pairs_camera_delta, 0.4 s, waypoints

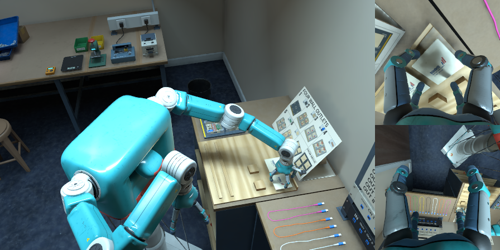R -8 263 967, 6 72 69, 47 -63 62, 126, tips 0 -73 123, 72 0 123, 0 72 123, -72 0 123. L 463 260 1561, 6 72 69, 15 68 -72, 88, tips 0 51 123, 51 0 123, 0 -51 124, -50 0 124. Base. Camera 2170, -7 -72 -69

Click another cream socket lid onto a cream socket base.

R: position x=+0 y=+1 z=+0 | L: position x=+1 y=+17 z=+18 rotation rx=+0.5 ry=-0.1 rz=-0.1 grip=+1 thumb thumb_x=+0 thumb_y=+0 thumb_z=+0 index index_x=+0 index_y=+0 index_z=+0 middle middle_x=+0 middle_y=+0 middle_z=+0 ring ring_x=+0 ring_y=+0 ring_z=+0 | base forward=+0 left=+0 turn_left=+0.0
